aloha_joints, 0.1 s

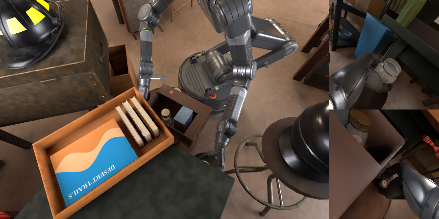R joints 81 -10 -98 58 -139 38 -149, 527 221 385, 0 0 -100, 56 83 0, 18, tips 15 27 124, 24 60 126, 6 60 125, -10 40 59, -21 39 54. L joints 1 7 49 86 55 -2 46, 345 653 422, 92 19 -35, 20 -98 1, 64, tips 15 -8 125, 21 -87 125, 4 -88 125, -13 -88 122, -28 -84 109. Torso joints 37. Camera 495 774 1226, -6 -50 -86, -97 24 -7
[0.019, 0.131, 0.860, 1.499, 0.966, -0.040, 0.802, 0.67, 0.015, -0.008, 0.125, 0.021, -0.087, 0.125, 0.004, -0.088, 0.125, -0.013, -0.088, 0.122, -0.028, -0.084, 0.109, 1.410, -0.174, -1.709, 1.017, -2.429, 0.660, -2.594, 0.19, 0.015, 0.027, 0.124, 0.024, 0.060, 0.126, 0.006, 0.060, 0.125, -0.010, 0.040, 0.059, -0.021, 0.039, 0.054, 0.037]

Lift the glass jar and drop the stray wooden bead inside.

[-0.052, 0.128, 0.866, 1.592, 0.987, -0.087, 0.822, 0.51, 0.016, -0.030, 0.123, 0.021, -0.075, 0.125, 0.004, -0.083, 0.124, -0.012, -0.085, 0.122, -0.028, -0.084, 0.109, 1.429, -0.154, -1.699, 1.074, -2.442, 0.691, -2.565, 0.04, 0.016, 0.035, 0.122, 0.023, 0.056, 0.124, 0.006, 0.058, 0.124, -0.010, 0.040, 0.059, -0.021, 0.040, 0.053, 0.037]
